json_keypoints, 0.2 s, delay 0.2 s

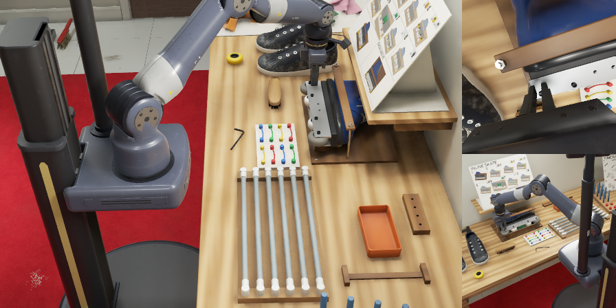R 544 365 93, -1 0 -100, 0 -100 0, 13. Base. Camera 326 -1271 1144, -2 78 -63, 100 0 -4
{"arm": {"points": [545.7, 364.2, 212.7, 544.3, 380.8, 92.7, 544.2, 348.2, 92.7]}, "base": [0.0, 0.0, 0.000]}

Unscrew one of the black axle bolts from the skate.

{"arm": {"points": [520.2, 361.1, 213.3, 519.1, 378.0, 93.3, 518.9, 345.4, 93.2]}, "base": [0.3, 0.5, 0.001]}
